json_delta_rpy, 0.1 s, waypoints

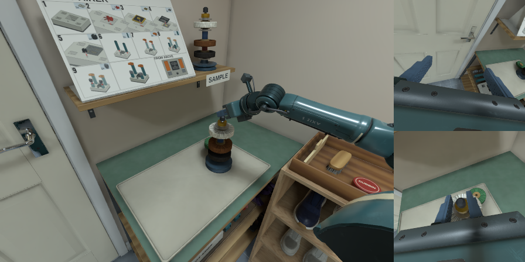R 586 -392 264, 83 9 -55, 11 -99 0, 30. L 355 430 428, 86 -16 -48, -16 -99 5, 110. Base. Head -27 32. Camera 109 -40 552, 76 -38 -53, -45 -89 0

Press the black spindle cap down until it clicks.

{"right": {"position": {"x": -0.7, "y": 0.3, "z": 4.9}}, "left": {"position": {"x": 0.0, "y": -0.2, "z": 0.2}}, "base": {"forward": -0.2, "left": 0.2, "turn_left": 0.0}, "head": {"pan": 0.3, "tilt": 0.0}}
